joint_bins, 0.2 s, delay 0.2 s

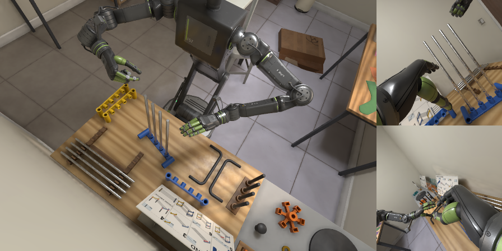R joints 72 44 -52 94 123 -57 34, 482 -51 450, -46 80 -38, 87 50 0, 7, tips 15 31 125, 15 62 125, 6 44 74, -10 40 66, -22 39 59. L joints 44 78 -79 127 -65 -29 131, 458 201 233, 66 -39 -65, -56 32 -76, 96, tips 15 12 123, 21 -106 124, 4 -106 125, -13 -107 122, -28 -104 102. Torso joints 453. Base. Camera 833 335 1037, -43 -17 -89, -55 83 11

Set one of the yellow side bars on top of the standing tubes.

128 128 128 128 128 128 128 113 128 109 130 130 148 129 126 137 153 128 128 128 128 128 128 128 128 128 128 128 128 128 255 128 128 128 128 128 128 128 128 128 128 128 128 128 128 128 128 128 128 128
